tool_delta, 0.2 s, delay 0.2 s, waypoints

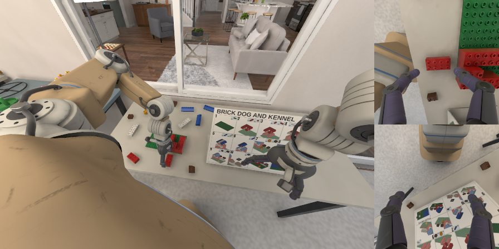R 247 397 134, 0 100 0, -74 0 67, 126, tips 0 -74 146, 0 74 147. L -99 579 299, 0 100 0, 21 0 98, 70, tips 0 43 146, 0 -43 146. Base. Head 42 48. Camera 640, 0 75 67, 100 0 0

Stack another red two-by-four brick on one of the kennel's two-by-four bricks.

R500500500 L501504536499500498499t500499500i500500500 B500500501 E499500
